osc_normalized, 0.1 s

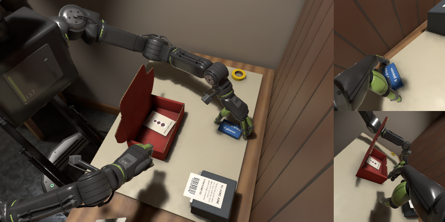R 498 -3 130, 0 26 -97, 0 97 26, 60, tips 15 9 124, 23 85 126, 6 84 125, -10 40 66, -22 39 59. L 646 333 27, 2 -15 -99, -100 -6 -1, 96, tips 15 12 123, 23 -106 124, 7 -106 125, -10 -40 66, -21 -39 60. Base. Camera 792 -224 895, -36 45 -81, 81 58 -3

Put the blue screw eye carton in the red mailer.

[0.000, 0.000, 0.000, 0.000, 0.000, 0.000, -0.25, 0.000, 0.000, 0.000, 0.000, 0.000, 0.000, 0.000, 0.000, 0.000, 0.000, 0.000, 0.000, 0.000, 0.000, 0.000, 0.001, 0.002, 0.011, 0.001, -0.005, 0.001, -1.00, 0.000, 0.000, 0.000, 0.000, 0.000, 0.000, 0.000, 0.000, 0.000, 0.000, 0.000, 0.000, 0.000, 0.000, 0.000, 0.000, 0.000, 0.000]
